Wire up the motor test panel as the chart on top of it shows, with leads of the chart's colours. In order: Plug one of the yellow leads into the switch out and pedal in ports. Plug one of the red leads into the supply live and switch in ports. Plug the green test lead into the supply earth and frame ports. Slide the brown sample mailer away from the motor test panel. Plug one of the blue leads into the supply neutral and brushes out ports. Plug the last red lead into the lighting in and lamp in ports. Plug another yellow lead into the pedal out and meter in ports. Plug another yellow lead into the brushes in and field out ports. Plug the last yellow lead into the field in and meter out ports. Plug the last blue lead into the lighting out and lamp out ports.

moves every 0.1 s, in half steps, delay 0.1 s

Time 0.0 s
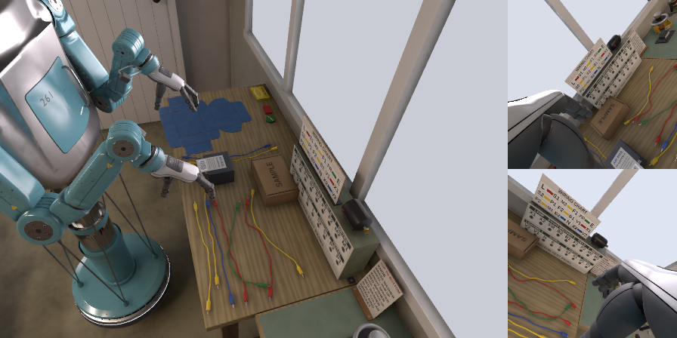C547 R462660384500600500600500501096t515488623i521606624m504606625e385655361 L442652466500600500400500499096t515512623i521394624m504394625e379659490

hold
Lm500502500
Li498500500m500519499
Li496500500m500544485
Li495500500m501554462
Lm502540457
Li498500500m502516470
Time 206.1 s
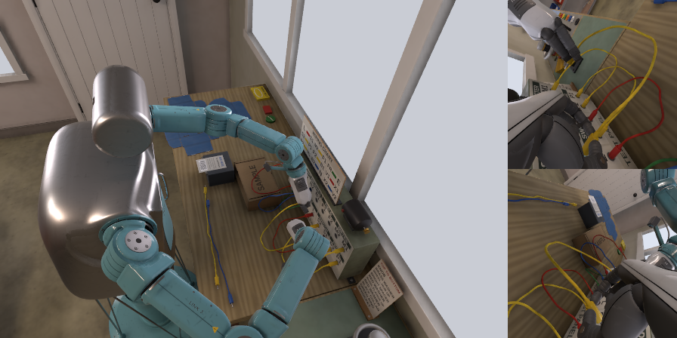C547 R543719383534593512465500594002t517534606i518557607m507545563e498680299 L551722425522594525467483593002t517466606i519443607m506455563e474671473

hold
Lt501495498
R500500500 Lt501495498
hold
L502498501502502500500
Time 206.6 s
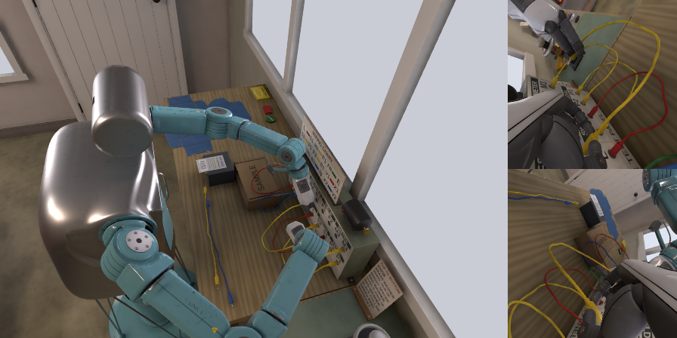C547 R543719383534593512465500594002t517534606i518557607m507545563e498680299 L551722425523594525467483593002t517466606i519443607m506455563e474672472

L507498502501508498500
L509498502501510498500
L510498499500510498500
L510498499500506500500
L511498503
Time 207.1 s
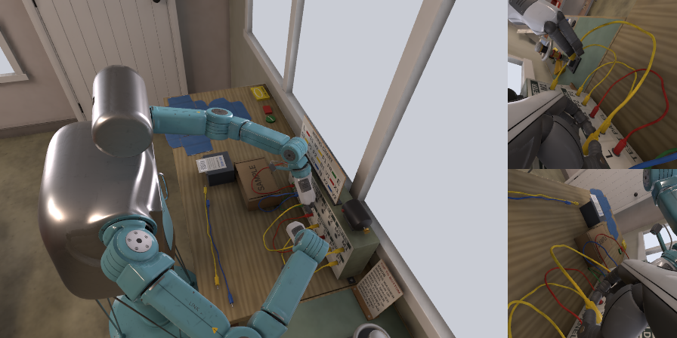C547 R543719383534593512465500594002t517534606i518557607m507545563e498680299 L553722425526594524474483595002t517466606i519443607m506455563e475671470

L509500504
L509500504
L511500503
L514498505i501506497e505488488
L511498503t501493497i501507496e504486491
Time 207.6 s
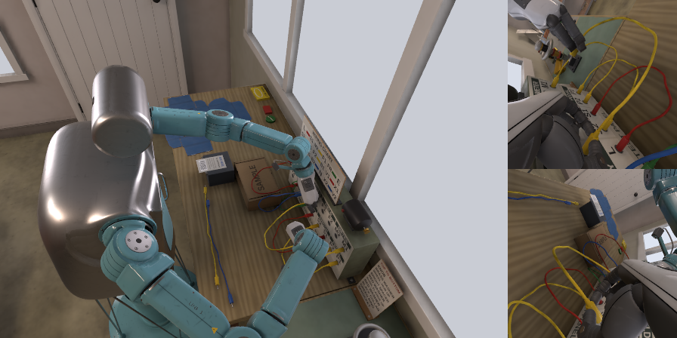C547 R543719383534593512465500594002t517534606i518557607m507545563e498680299 L556722426526594524474483595002t517466606i519443607m506455563e476670466

Lt501492497i502508496
L500500502t500491496i502509495
hold
Lt500491496
hold
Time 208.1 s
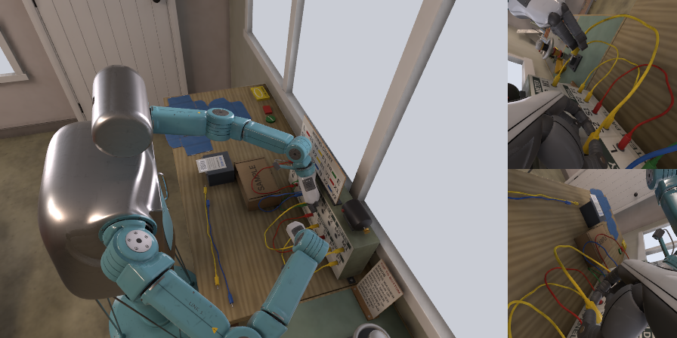C547 R543719383534593512465500594002t517534606i518557607m507545563e498680299 L556722426526593524474483595002t518465606i519443607m506455563e476669466

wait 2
L503502503500502500500
L508502506t501485492i502514491
L511502510t502482490i503517489
L515500511
L519498512i503518488
L519496512
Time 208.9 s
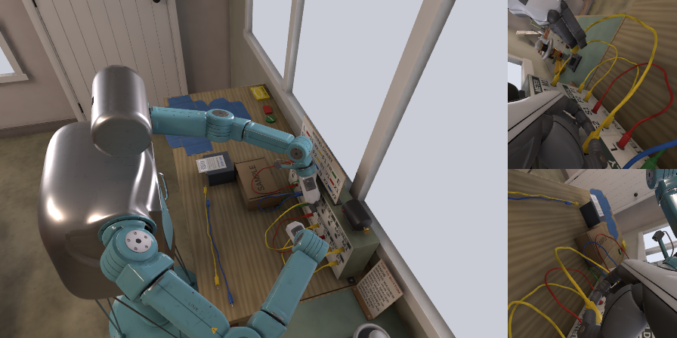C547 R543719383534593512465500594002t517534606i518557607m507545563e498680299 L558722427526594524475483595001t518464606i519443607m506455563e476668463

L516498515
L517498516t501482489i503517489
hold
hold
hold
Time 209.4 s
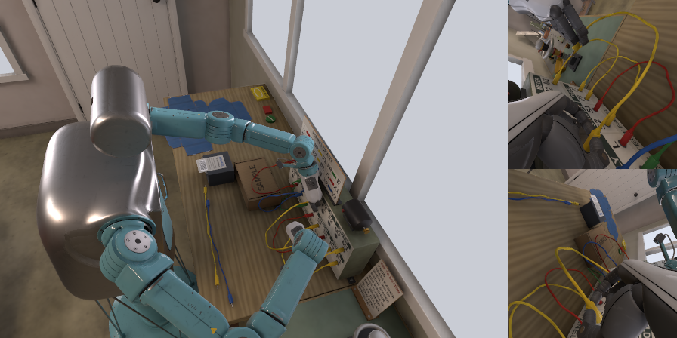C547 R543719383534593512465500594002t517534606i518557607m507545563e498680299 L558722427526594524476483595000t521464605i519442608m506455563e477668461

L509498512t499491496i501510495e503488505
L509500510t499500500i500501500e501488506
R502502501 L506500507500500500500t500501500i500499500e500492502
L501500504t499502501i500499500e501496504
L496498499t500503500i500499499e501496506
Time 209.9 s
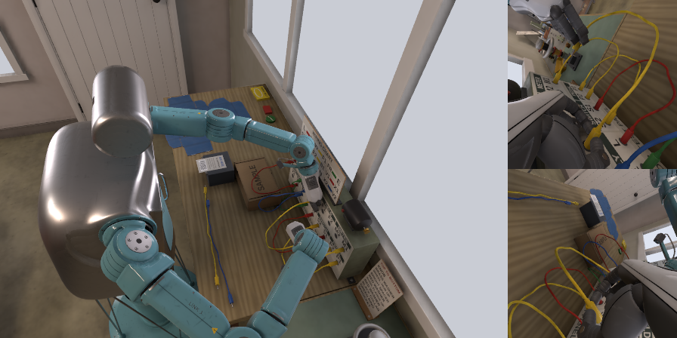C547 R544719383534593512465500594002t517534606i518557607m507545563e498680299 L559722427526594524476482595003t521465605i519440608m506455563e477666463

L493492496t500504501i500498499e502494510
L487474491t499507500i499493499m500501504
L478458487t498505501m500501506
L463448491498492499500t498503500i499496500m500500506
L448448497497480497500t498501500m500500506
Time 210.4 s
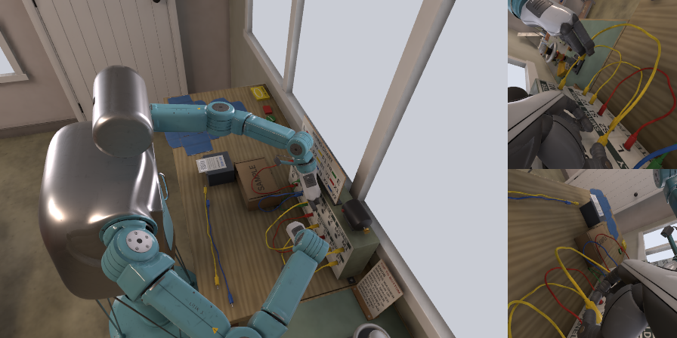C547 R543719383534593512465500594002t517534606i518557607m507545563e498680299 L554714425526593524473483595013t519472606i518433607m506456568e476662471

L440464507497470495500m500500505e477484582
L437480512495466495500m500500504
L437490514494464493500
R502500501 L440492515494464493500
R510500516499500502500 L440492515495464495500
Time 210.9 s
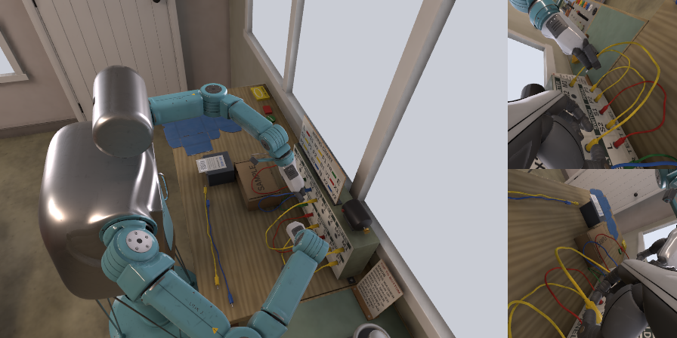C547 R544719384534593512465500594002t517534606i518557607m507545563e498680299 L538708428525593528445489583013t518472606i518433607m506456574e468659490

R520502532499502504500 L442492517495464495500
R533502549498504507500 L442492517497464495500
R540504560498504507500 L442494517496462493500
R544504561498504507500t502506498i501495498 L442492517494462493500
R544508553t502507497i501494497 L444492516495466495500
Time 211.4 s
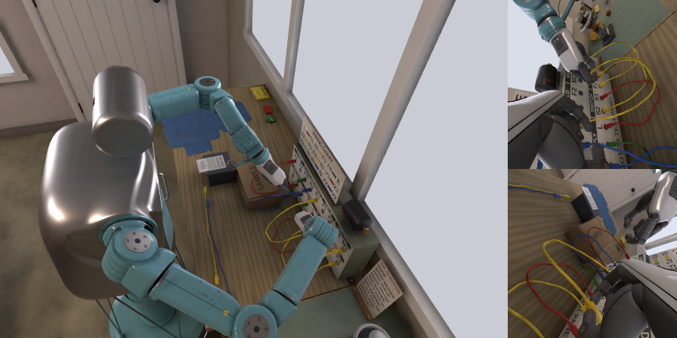C547 R553720398528596510467500595002t517535606i519558607m507545562e505681315 L521705433520593532419498558013t518472606i518433607m506456574e463659499

R542508535499502502500t502508496i502493496 L454494514497472497500
R534510518t501509496i502491496 L467496508499478496500
R520508505t501510495i502490495 L483498504500488498500
Rt501509496i501491495
Rt501505498i500495497
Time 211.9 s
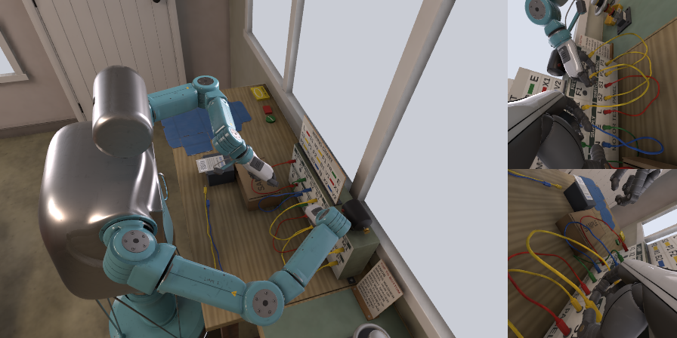C547 R559722401527596509468500595001t518535606i520557608m507545563e508681324 L515705435518593533412500547013t518472606i518433607m506456574e462660500

Rt501504498
R500500500
hold
R502498501
R506498500501498498500
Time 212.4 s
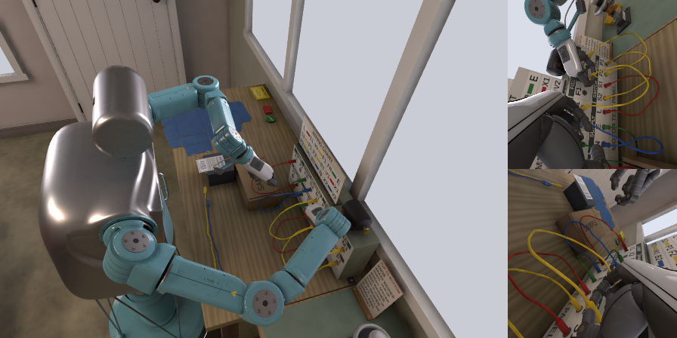C547 R559722401527596509468500595002t518534606i519557607m507545563e508681324 L515705435518593533412500547013t518472606i518433607m506456574e462660500

R509498502503498495500
R509498502
R511498501
R511498503
R511500503
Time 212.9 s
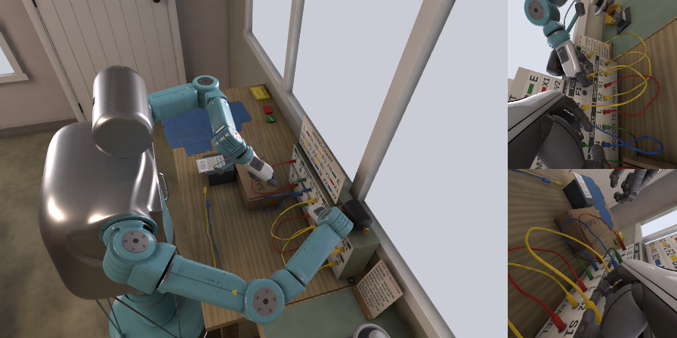C547 R562721402529595510467500594002t518534606i519557607m507545563e509681326 L515705435518593533412500547013t518472606i518433607m506456574e462660500

R509500504
R511500501
R513500503t500506498
R511500501t500507497i501494497 L500500500
Rt500508497i501493496
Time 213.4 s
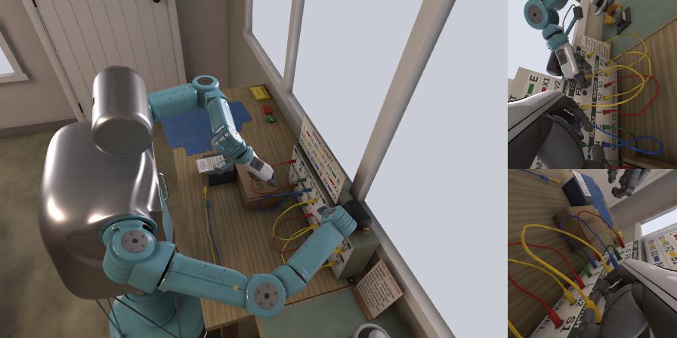C547 R564722403529595510467500594002t518535606i519557607m507545563e509680328 L515704435518593533412500547013t518472606i518433607m506456574e462660500

R500500500t500509496i501491495
hold
Rt501509496
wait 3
R505498497t501512494i502489493
R511498495t502517490i504484489m500500501
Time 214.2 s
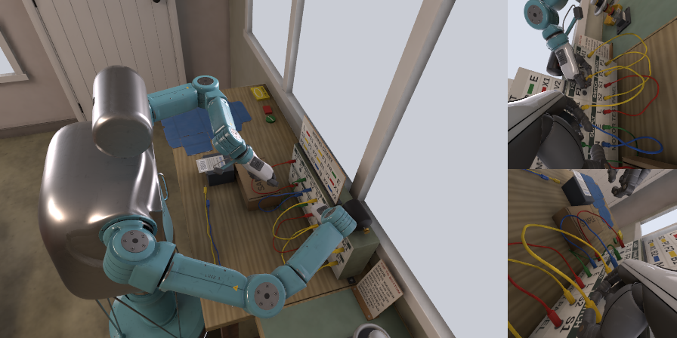C547 R563722403529595510467500594001t518535606i518557607m507545563e509680328 L515704435518593533412500547013t518472606i518433607m506456574e462660500

R516498496t502518490i504483489
R520498497500500498500
R523498500i504482488
R523496500m500500499
R522496497
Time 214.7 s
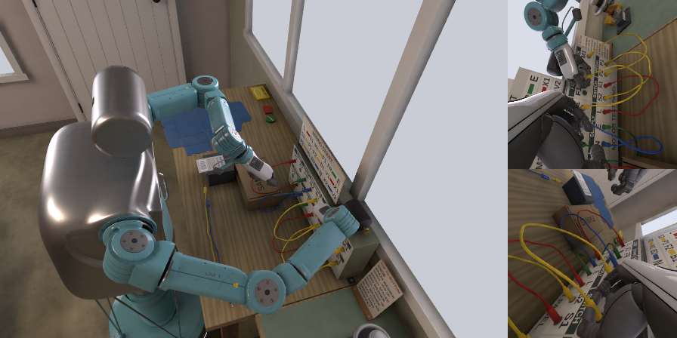C547 R565722403529595510466500594000t520536606i519558608m506545563e510679331 L514704435518593533412500547013t518472606i518433607m506456574e462660500

R523496492
R523496492
hold
hold
R517498494t499513493i502485492 L506490509500494500500
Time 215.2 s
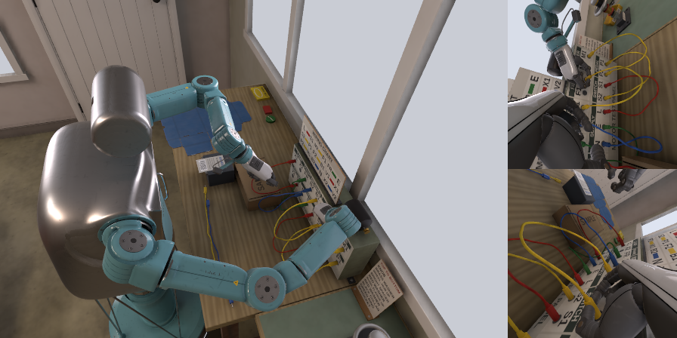C547 R566722403529595510466500594000t521537605i519559608m507545562e510679331 L514704435518593533412500547013t518472606i518433607m506456574e462660500

R513498495500502500500t500504498i501494498 L509478520500486500500
R507498496t499499500i499500500 L509480529502478500500
R503500497500500500500t499498500i498501499 L504494534502474500500
R500496498t499497500i499501499 L495518536502472500500
R491488498t500497501i500501499 L487540538502470500500
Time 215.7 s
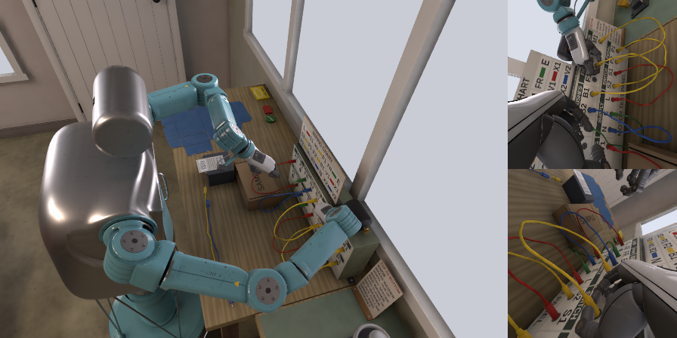C547 R566721403530595511466500594003t521535605i519562609m506545562e510679330 L515702443512592537404500530013t518472606i518433607m506456574e461659501

R482468494t499494501i499505499m500499502 L488552536504470499500
R475452490t498494501m500499506 L494556534504470499500
R470452481500514500500t497495501 L506556533502470500500e501526496
R470464470498528499500t498497500m500500506 L519554534501470498500e504524491
R473482466500534498500m500500506 L533550533503472497500
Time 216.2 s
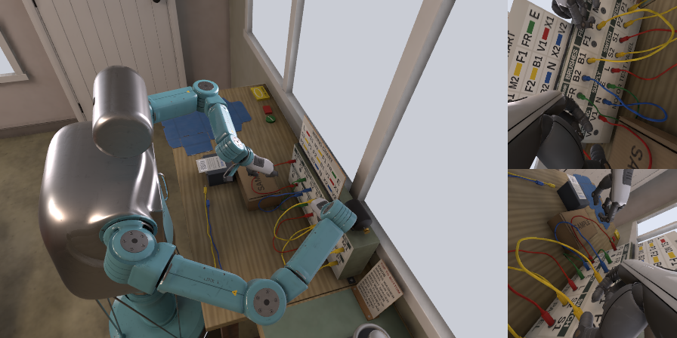C547 R560711398531595507475501597012t518528607i518566608m506544569e509677320 L515717452501591541400501502013t518472606i518433607m506456574e461666501

R478494469500536498500t499499500 L538544530502474500500
R480502470500538498500m500500503 L533536525502478500500
R482504469500540498500 L525524518501484498500
R481504468500540498500 L513512509
R482504469500538498500 L504504501500498500500
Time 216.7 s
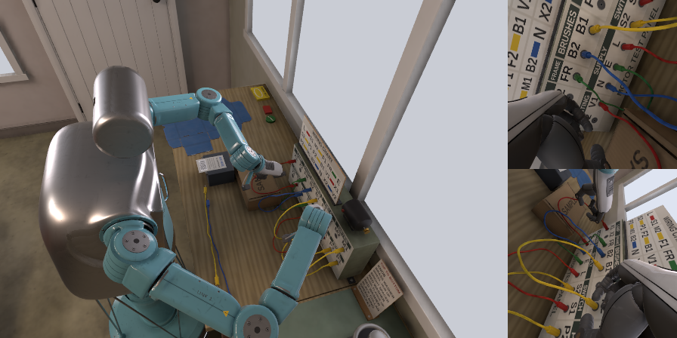C547 R555711389534594495510502599013t518528607i518567608m506544574e504678307 L521725458495591542401502485013t518472606i518433607m506456574e462671497

R482504469500538498500e484496471 L500500500
R484504469500538498500e485498475
R484504469500538498500e489498482
R484506469498538499500
R484506469498540499500
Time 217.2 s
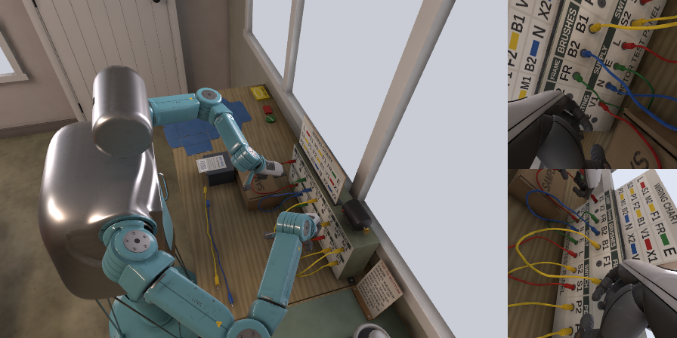C547 R551712380532593482544502590013t518528607i518567608m506544574e500678301 L521725458495591542401501485013t518472606i518433607m506456574e462671497

R484506469500540498500
R484506471499538496500
R486508470497538497500
R487510472498538499500
R485512473500538498500
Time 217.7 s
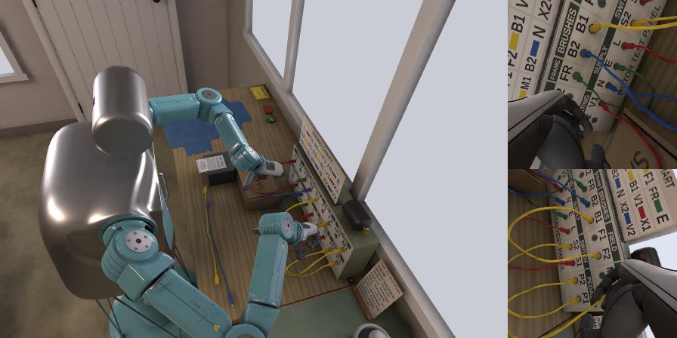C547 R547714372526592471572502569013t518528607i518567608m506544574e499680300 L521725458495591542401501485013t518472606i518433607m506456574e462671497

R485514475500538498500
R488516476497540497500
R490520478497540497500
R491526480500538498500
R491530482500538498500
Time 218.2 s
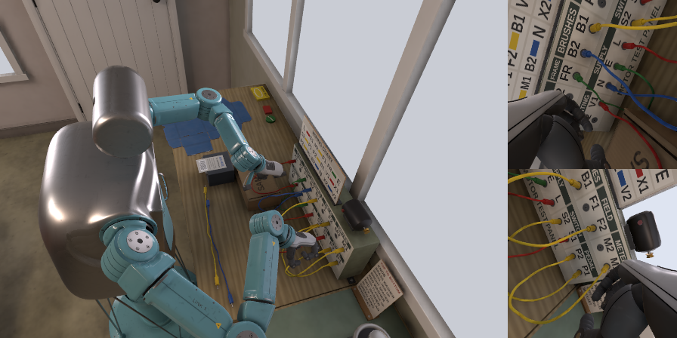C547 R543719365515591462593500536013t518528607i518567608m506544574e498685303 L521725458495591542401501485013t518472606i518433607m506456574e462671497

R492530484497536497500
R495526487497530497500
R498520490500522498500
R499510494500512500500
hold
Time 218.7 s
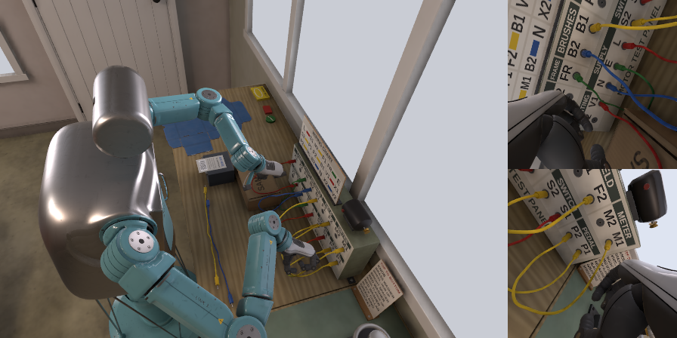C547 R542724362508591459599498516013t518528607i518567608m506544574e498689307 L521725458495591542401501485013t518472606i518433607m506456574e462671497

hold
R500500500 B499500500
B494503500
B484508500
B472513500
B461517499
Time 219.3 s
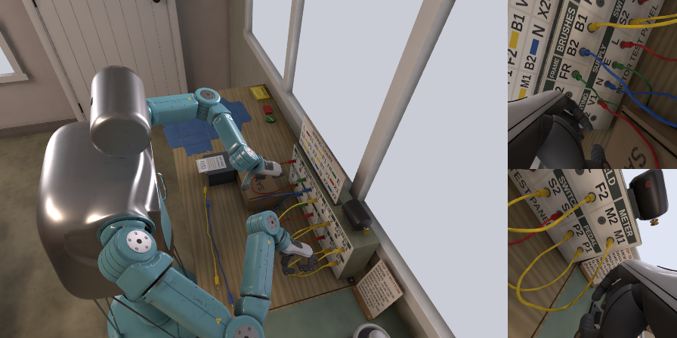C547 R537725363508591459599499516013t518528607i518567608m506544574e491689308 L517725459494591542401501485013t518472606i518433607m506456574e455671498

B453521499
B447525499
B444526500
B443526500
B444525499
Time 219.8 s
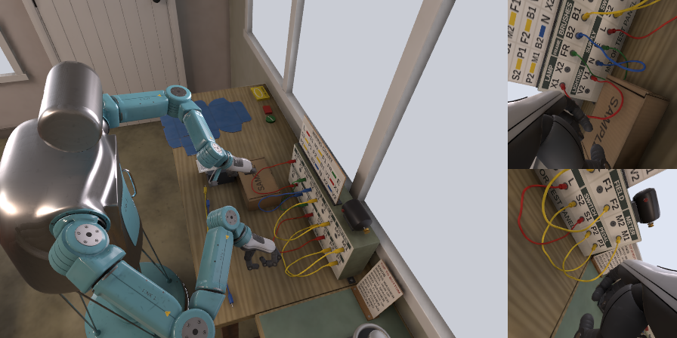C547 R503724367508591459599498516013t518528607i518567608m506544574e460689311 L483725463495591542401501485013t518472606i518433607m506456574e424671502

B448524499
B455521500
B464517500
B474512499
B485507499
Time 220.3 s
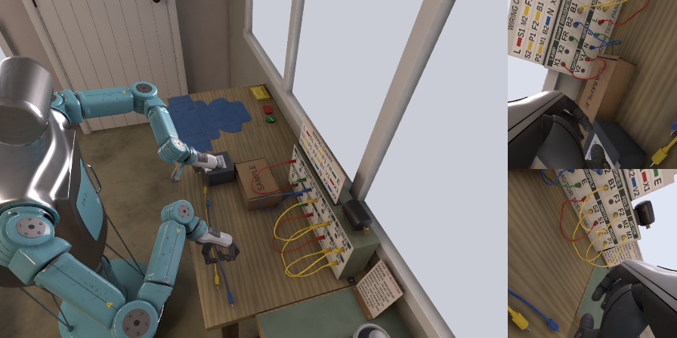C547 R479724369508591459599498516013t518527607i518567608m506544574e434689314 L459725466495591542401502485013t518472606i518433607m506456574e399671505

hold
hold
hold
hold
hold
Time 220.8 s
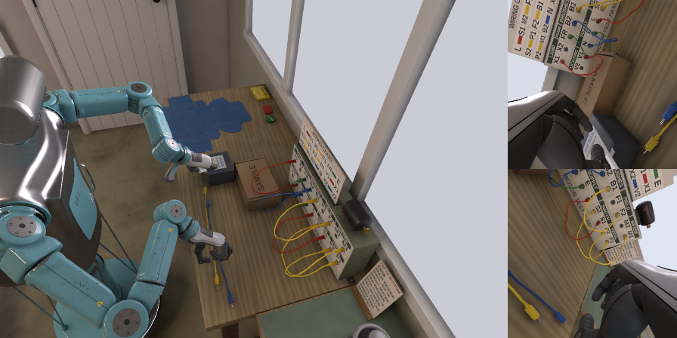C547 R477724369508591459599498515013t518528607i518567608m506544574e433689314 L457725466495591542401501485013t518472606i518433607m506456574e398671505

hold
hold
R500528500 L500528500
R498558500 L500558500
R496588501500500498500 L500586500
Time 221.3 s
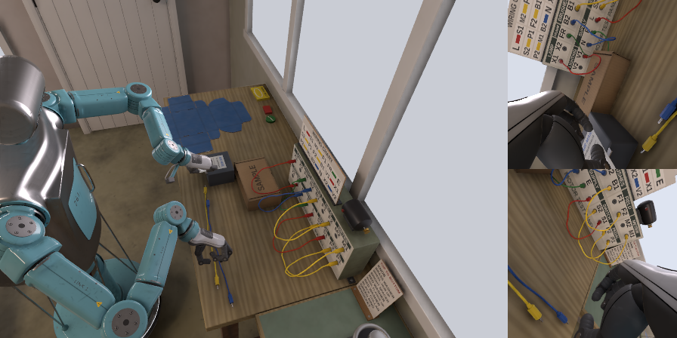C547 R477730370508591458599499515013t518528607i518567608m506544574e432691314 L457731466495591542401501485013t518472606i518433607m506456574e398674504

R498602500 L500600502e492546485
R496606501501500498500 L499604502e494546483
R496596501501500498500 L500596500e493544481
R498576500 L500576500
R500550500 L500550500
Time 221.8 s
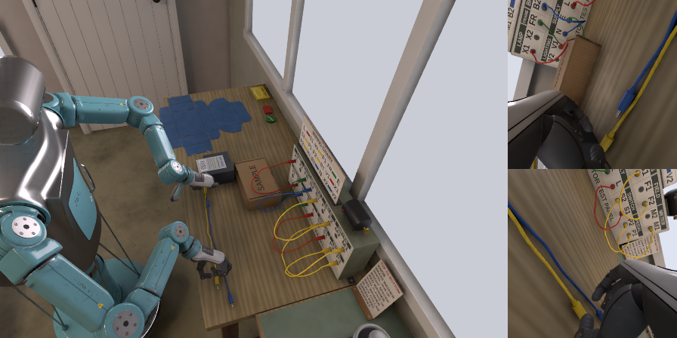C547 R476756370509591458599497515013t518528607i518567608m506544574e426700316 L457756466495590542401501485013t518472606i518433607m506456574e396686499

R500526500 L500526500
hold
Lt500500501
Li499500501
Rt501503500i500497500 Lt500498501i500502501
R500508498t501505500i500495500 L499506502t500495501i500504501
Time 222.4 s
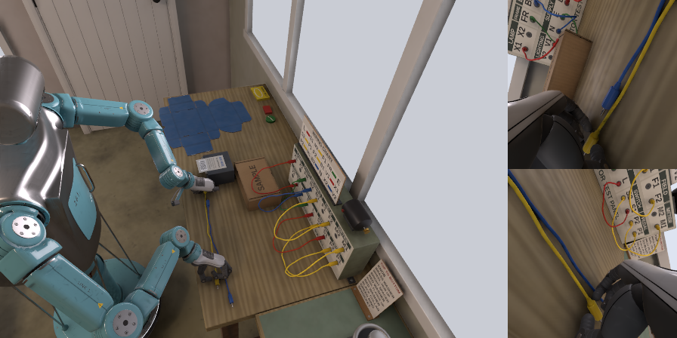C547 R476758370510591459599496515012t517528606i518566608m506544574e425701317 L457758466495591542401502485013t517472606i517434607m506456574e396687499

R501512498 L499508502i500505500
Ri501495500 L499510502500498500500i501505500
L499512504i501505500
Ri500496501 L499512504500498502500t501499500
Rt501502501i500496501 Lt501498500i500504501
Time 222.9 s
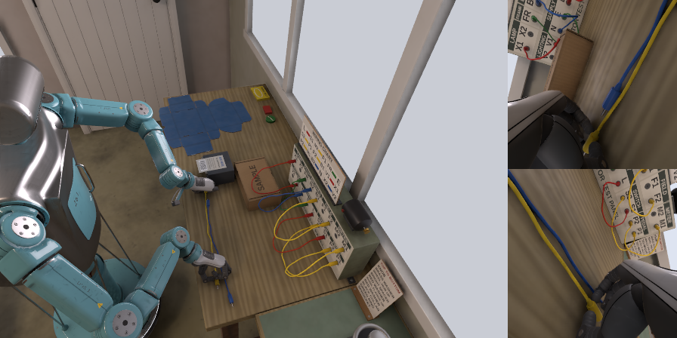C547 R476758370510591459599496515005t516532606i518561607m507544574e425701317 L458758466496591542401503484005t516467606i518440607m506456574e396687498

Rt501503501i500496501 Lt501497500i500504501
Rt501503501i500496501
Rt501501499i500498499 Lt501499499i500502499
Rt502507496i502492496m500500498 Lt502493496i501507496m500500498
Rt503513493i503487493m500500497 Lt503487493i503512493m500500497
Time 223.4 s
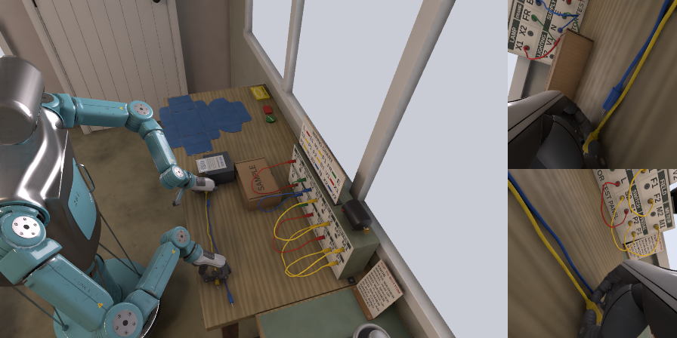C547 R477758370510591459599496515002t517534605i519559606m507544573e425701317 L458758466496591542401503484002t517466605i519441606m506456573e396688498

R496510499t503515493i503485493m500500497 L496510501t502486494i502513494m500500497
R494512501499500502500m500500497 Lm500500497
Rm500500497 Lt502487494m500500497
Rm500500497 Li494508496m500500497
Rt502514493i503486492m500500497 Lt503487493m500500497
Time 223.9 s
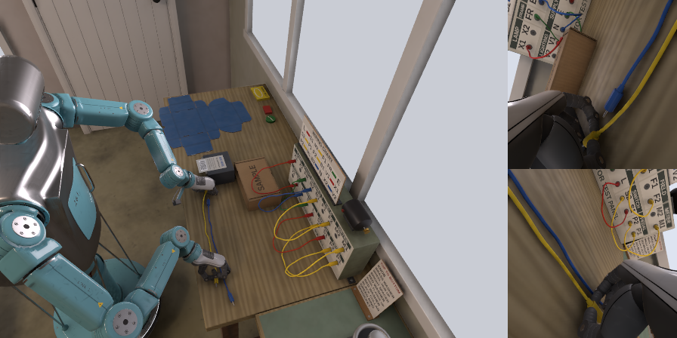C547 R476758370511591459599495515000t518536605i519558607m507544568e425702317 L458758466497591541401504484000t516464604i524444606m506456568e396688499

Li497511495m500500497
Rm500500497 Lt504488494i502513493m500500497
hold
Lt502488494m500499498
Rm500501498
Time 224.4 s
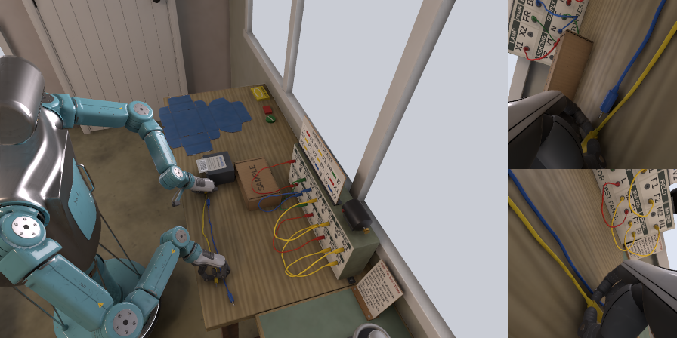C547 R476758370510591459599495515000t518536604i519558606m507544565e425702317 L458758466496591541401503484000t517464604i519443606m506456564e396688498

hold
hold
Li503514492m500500499
Lt501488495
R499492496t502512495i503487494 L498496507t501490496i503512493
R499468496t501511495i502488494e510482489 L498474507
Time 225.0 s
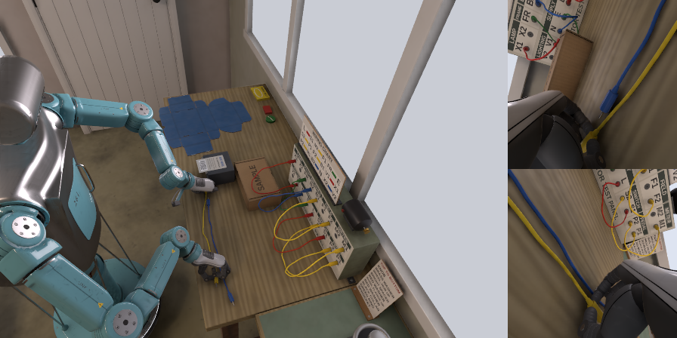C547 R476758370510591459599496515000t518536605i519558607m507545563e425702317 L458758466496591542401503485000t516464604i519443606m506455562e396688499

R502448500500490500500 L499448502500504500500t501491497i503511493
R503442505500476500500t501507497i502492496m500500499 L500430498500510498500t500496499i502508496e502460526
R506450509500466502500t501504499i501495498 L501422496498518499500t501499500i500504498e500452531
R511460510501464504500 L502416493498526500500i496502499e495448536
R511468512501462504500 L502414493498532500500i499503498e491448537
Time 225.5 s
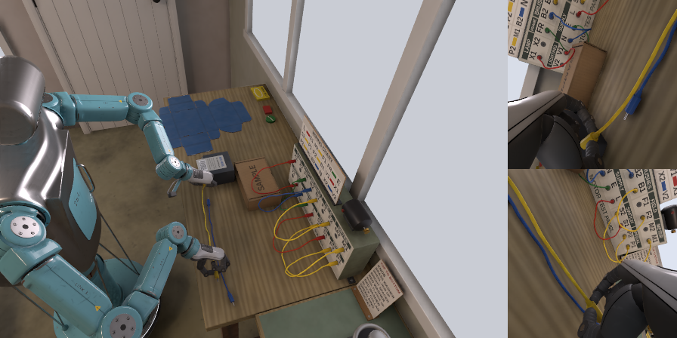C547 R477746371516591461595497532001t518535606i519558608m507545562e428693310 L458743466500591541400503494001t515465605i520443607m506455562e395677506

R509470512501462504500 L502416493498532500500i500504498e487448538
R509472510501462504500 L502418493496532501500e486448534
R511474510501462504500 L502418493496534501500e484448533
R511476510501462504500 L502418493498534500500
R509474512502462501500 L504418493498534500500
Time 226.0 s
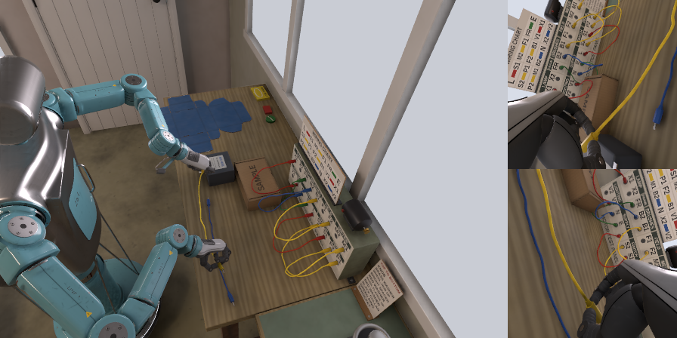C547 R480738375525592469578500563001t518535606i519558608m507545562e428686304 L459720464512592537403503524002t516465606i519442607m506455562e391664515

R509474510502462501500 L505422488496534501500
R511474510501462504500 L508430483496534501500
R511474510501462504500 L513442478496532501500
R511474510501462504500 L519452468496532501500e505470495
R511474510501462504500 L524462457498534500500e516476483
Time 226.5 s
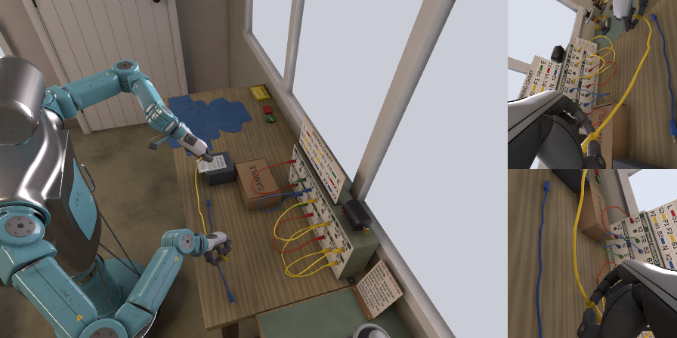C547 R483731378532593482548501588001t518535606i519558608m507545562e428679300 L462701458523593528417504555002t516465606i519442607m506455562e389654518

R513474509501462504500 L530474449498534499500e523486476
R511476510501462504500m500500501 L535488442496534499500e528496470
R511474510500462502500 L537496435496534501500
R511476510500462502500t500506497i501494497 L537506435498532500500
R511474510501462504500t500505497i501495497 L538512437498532499500t500497499
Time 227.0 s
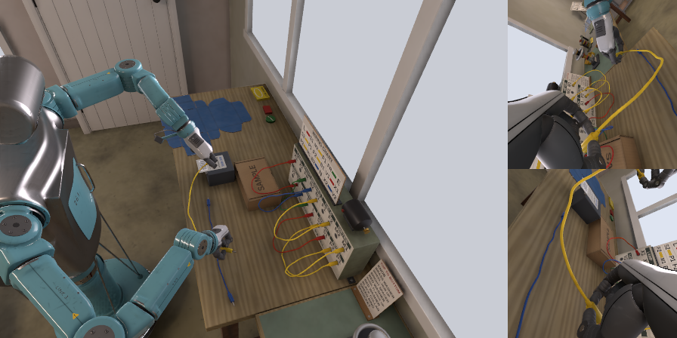C547 R486724381534594492519501598001t518535606i519558608m507545563e430673300 L471697444529594519435505576002t516465606i519442607m506455562e398653509

R511474512501462504500t500506497i501494497 L533522444496534499500
R511474512501462504500t501507496i502492496 L529532451496534499500t500496498i500505497
R511476510499462502500t501509496i502491495 L523548461498534499500i501507496
R511474510499462502500t501510495 L517562471498534499500t501494497i502508495
R511476510500468502500i501490494 L514562480498528499500t501493497i502509495
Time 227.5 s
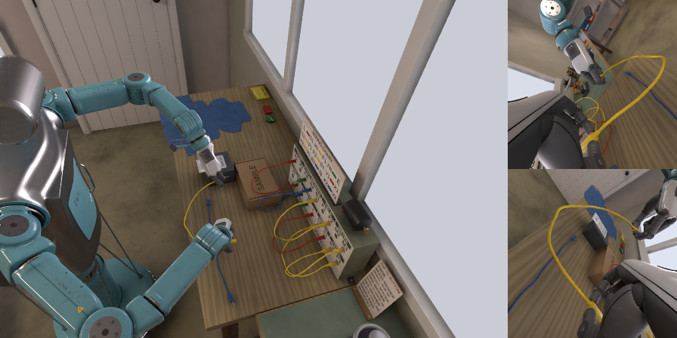C547 R489717384532595505481501598001t517535605i520557608m507545563e435672306 L479708430534594505464508593002t515465605i519443607m506455562e404662499

R508484508500474502500t501507497i500493496 L509548487498520499500t501492496i502510494
R505490503500484502500t501505498i500495497m500500499 L504528493500512500500t500493497i501508495
Rt501504498 L501512498500506500500t501495498i500506497
Lt502498499i499503498
hold
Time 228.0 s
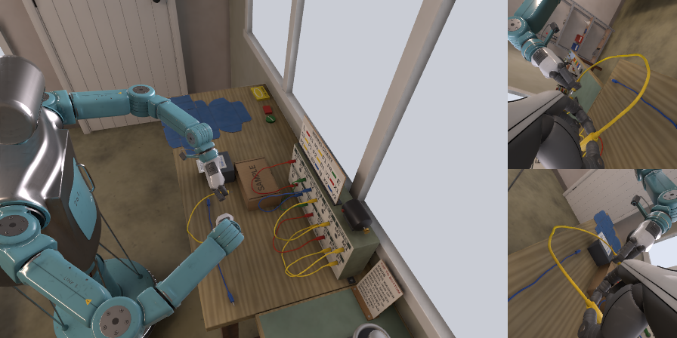C547 R490714386529595510469500595001t517535606i518558608m507545562e437672309 L480714428534594501474509596001t515465605i519443607m506455562e405668495

Ri501495498
hold
hold
R502502500
hold
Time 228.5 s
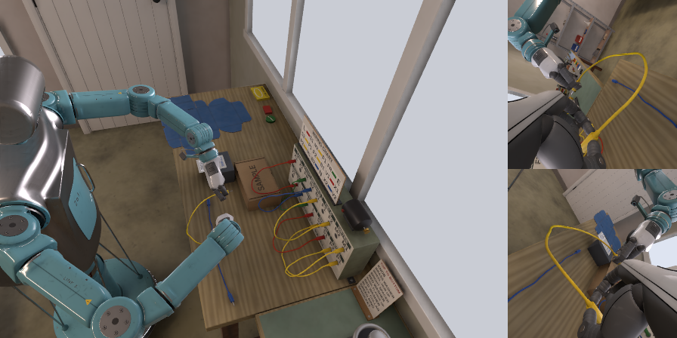C547 R490714385529595510469500595001t517535606i519558608m507545562e437672309 L480714428534594501474509596002t516465605i519442607m506455562e405668496

hold
hold
B502499500
B507496500
B517490500
B527484500
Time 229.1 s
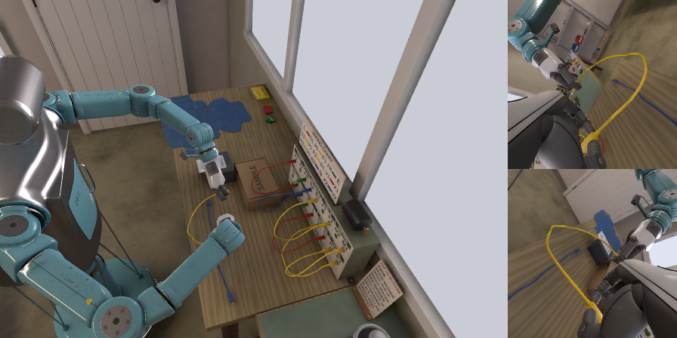C547 R494714385530595509469500595001t517535606i519558608m507545562e441672308 L484714427535594501474509596002t516465605i519442607m506455562e408668495

B537479500
B545474500
B550471500
B553469500
B555468500
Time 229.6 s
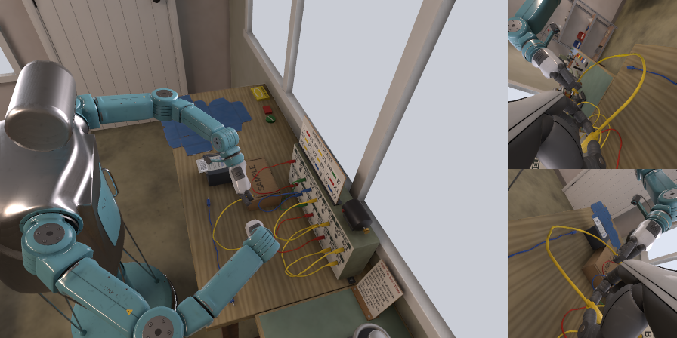C547 R519715379529595510469500595001t517535606i519558608m507545562e468672302 L509714421534594501474509596002t516465605i519442607m506455562e436668488

B555468500
R500500500 B553469500
B548472500
B541476500
B533481500
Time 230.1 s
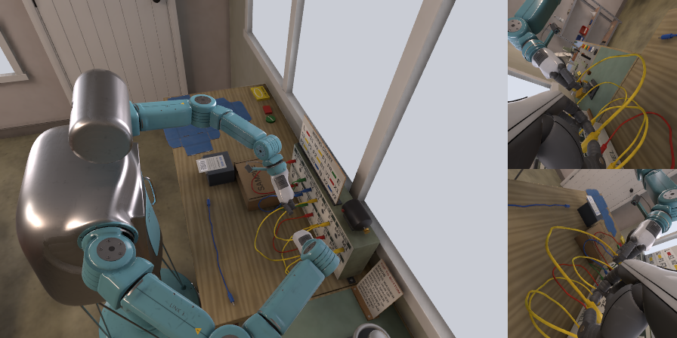C547 R551715371529595510469500595001t517535606i519558608m507545562e499672295 L541715414534594501474509596002t516465605i519442607m506455562e467668481

B524486500
B513492500
hold
hold
hold
